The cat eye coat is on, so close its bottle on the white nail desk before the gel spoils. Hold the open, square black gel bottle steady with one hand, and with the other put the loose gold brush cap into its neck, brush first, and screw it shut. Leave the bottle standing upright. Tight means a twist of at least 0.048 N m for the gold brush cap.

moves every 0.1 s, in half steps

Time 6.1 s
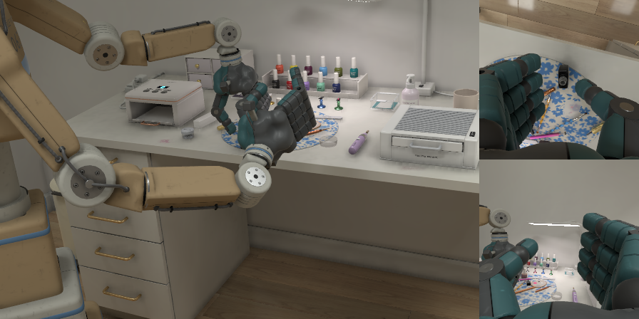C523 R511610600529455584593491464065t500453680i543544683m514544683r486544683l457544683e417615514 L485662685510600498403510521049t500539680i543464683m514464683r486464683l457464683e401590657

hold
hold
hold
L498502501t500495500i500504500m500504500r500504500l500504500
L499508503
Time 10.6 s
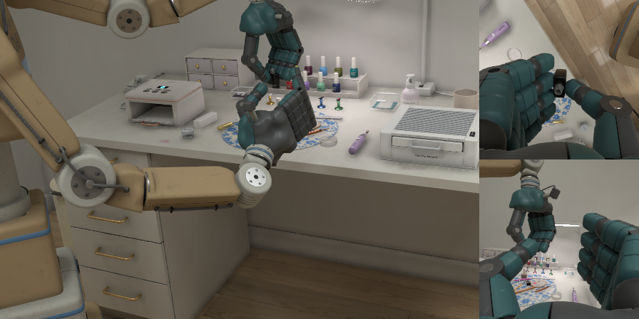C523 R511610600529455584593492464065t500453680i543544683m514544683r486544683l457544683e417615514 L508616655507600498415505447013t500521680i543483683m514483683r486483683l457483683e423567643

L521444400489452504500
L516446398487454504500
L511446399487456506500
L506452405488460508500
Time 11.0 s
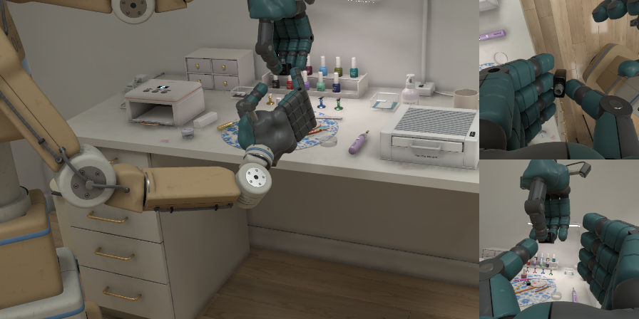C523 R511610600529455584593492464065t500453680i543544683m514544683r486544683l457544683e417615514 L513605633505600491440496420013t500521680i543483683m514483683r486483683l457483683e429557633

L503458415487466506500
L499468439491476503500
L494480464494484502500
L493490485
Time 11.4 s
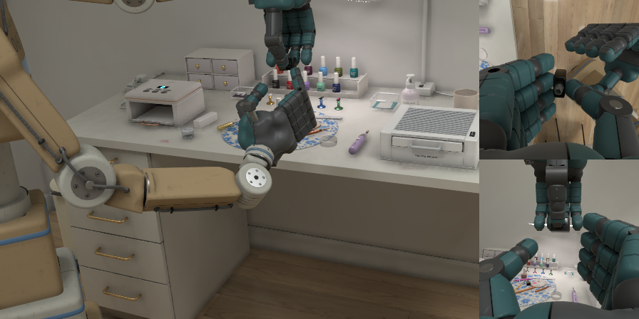C523 R511610599529455584593492464065t500453680i543544683m514544683r486544683l457544683e417615514 L515597616503599485462488408013t500521680i543483683m514483683r486483683l457483683e432551627

hold
hold
R500490506500502500500t500505500i500495500m500495500r500495500l500495500 L492496501
R503484514
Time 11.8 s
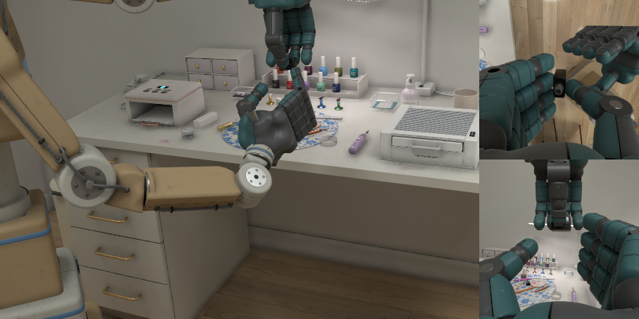C523 R511610600529455584593492463064t500454680i543543683m514543683r486543683l457543683e417615514 L515597615503599485462487408013t500521680i543483683m514483683r486483683l457483683e432551626

R505478521500504500500i500495500m500495500r500495500l500495500
R509474527501506502500t500505500i500495500m500495500r500495500l500495500
R510472528501506502500t500505500i500496500m500496500r500496500l500496500
R509476527500504500500t500503500i500499500m500499500r500499500l500499500
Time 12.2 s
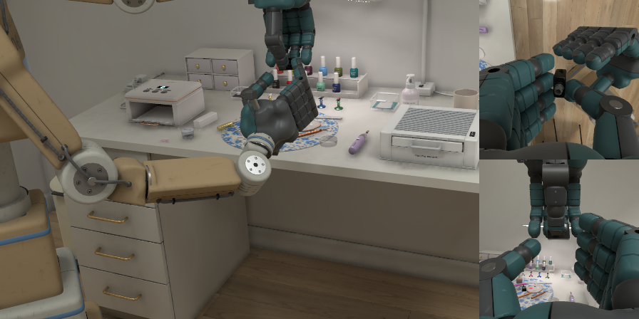C523 R514605605533454583591493460053t500458680i543537684m514537684r486537684l457537684e417614517 L515597615503599485462487408013t500521680i543483683m514483683r486483683l457483683e432551626

R506480525t500512498i500495499m500495499r500495499l500495499
R506482525t500502500i500499500m500499500r500499500l500499500 L494496500
R504486520t500510498i500495499m500495499r500495499l500495499
R502488512t500498501i500501500m500501500r500501500l500501500
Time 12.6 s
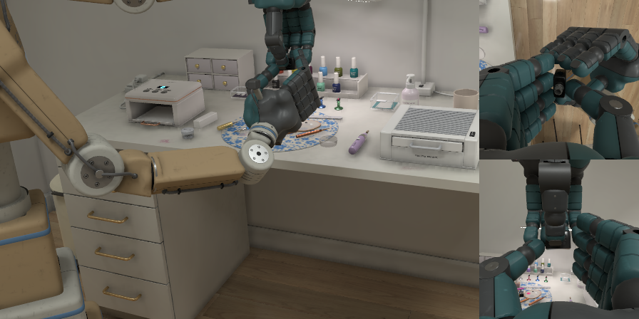C523 R516602610533454583591493459045t500464679i543535683m514535683r486535683l457535683e420613521 L515597615503599485462487408013t500521680i543483683m514483683r486483683l457483683e432551626

R497492505
hold
Rt500497501m500501501
hold
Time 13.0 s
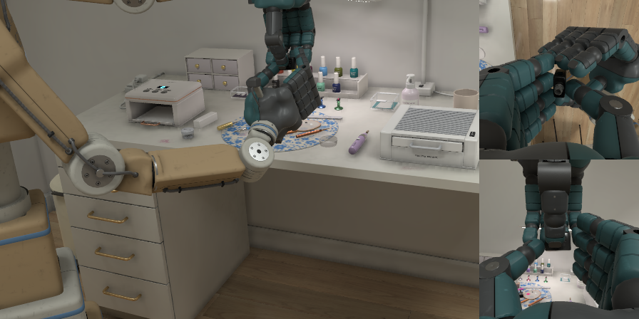C523 R516602611533454583591493459046t500464680i543535683m514535683r486535683l457535683e420613521 L515597615503599485462487408013t500521680i543483683m514483683r486483683l457483683e432551626

Rt500497501
Rt500497500
R495494504t500497500
Rt500497500
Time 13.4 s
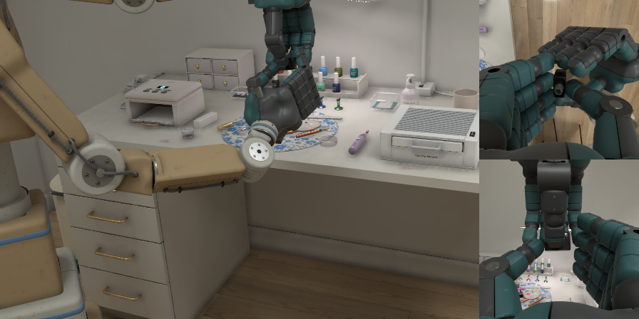C523 R516602611533454583591493459047t500463680i543536683m514536683r486536683l457536683e420613521 L515597615503599485462487408013t500521680i543483683m514483683r486483683l457483683e432551626

Rt500496500
hold
hold
Rt500503500i500496500m500496500r500496500l500496500
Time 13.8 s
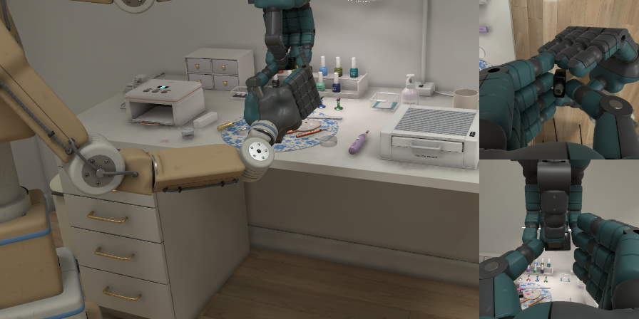C523 R516602611533454583591493459048t500462680i543536683m514536683r486536683l457536683e420613521 L515597615503599485462487408013t500521680i543483683m514483683r486483683l457483683e432551626

Rt500504500
Ri500496500m500496500r500496500l500496500
Rt500504500i500496500m500496500r500496500l500496500
Rt500504500i500496500m500496500r500496500l500496500
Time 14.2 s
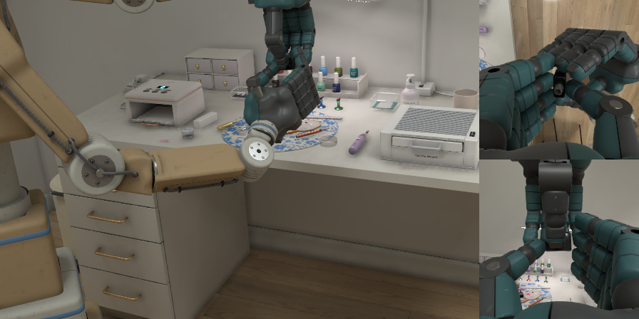C523 R516601611533454583591493459040t500466680i543532683m514532683r486532683l457532683e420613521 L515597615503599485462487408013t500521680i543483683m514483683r486483683l457483683e432551626

Rt500504500i500496500m500496500r500496500l500496500 L492496501500500500500
Rt500504500i500496500m500496500r500496500l500496500 L492496501
R496496501t500499500i500496500m500496500r500496500l500496500
Ri500496500m500501500r500496500l500496500
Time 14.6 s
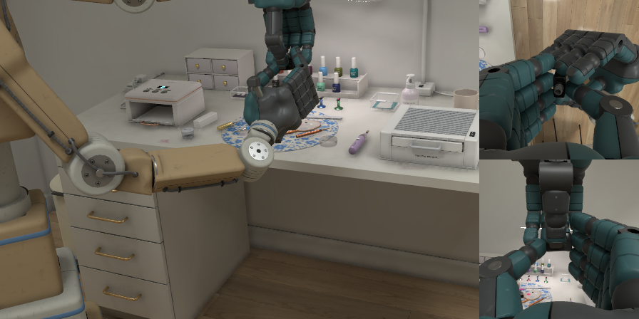C523 R516601611533454583591493459035t500468680i543528683m514528683r486528683l457528683e420613521 L515597615503599485463487408013t500521680i543483683m514483683r486483683l457483683e432551626

Ri500495500r500495500l500495500
hold
Ri500495500r500495500l500495500
Ri500495500r500495500l500495500
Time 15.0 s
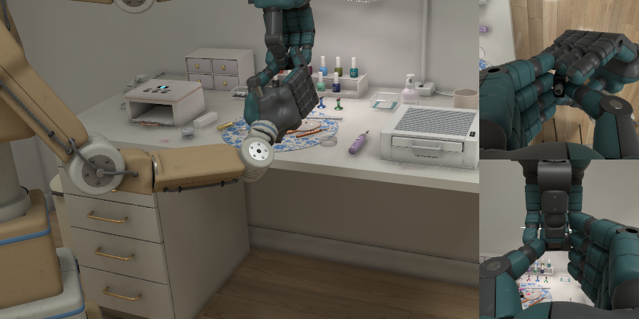C523 R516602611533454583591493459035t500466680i543526684m514526684r486526684l457526684e420613521 L515597615503599485463487408013t500521680i543483683m514483683r486483683l457483683e432551626

Ri500495500r500495500l500495500
Ri500494500r500494500l500494500
Rt500500501
hold
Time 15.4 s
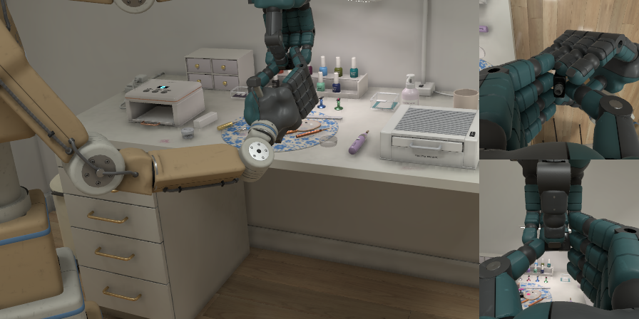C523 R516602611533454583591493459034t500465680i543525684m514525684r486525684l457525684e420613521 L515597615503599485463487408013t500521680i543483683m514483683r486483683l457483683e432551626

Ri500493499r500493499l500493499
hold
Rt500501499
hold
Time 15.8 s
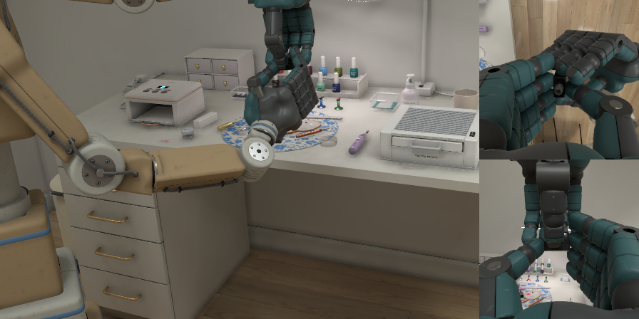C523 R516602611533454583591493459034t500464681i543524684m514524684r486524684l457524684e420613521 L515597615503599485463487408013t500521680i543483683m514483683r486483683l457483683e432551626

hold
hold
hold
Rt500504499i500497499m500497499r500497499l500497499
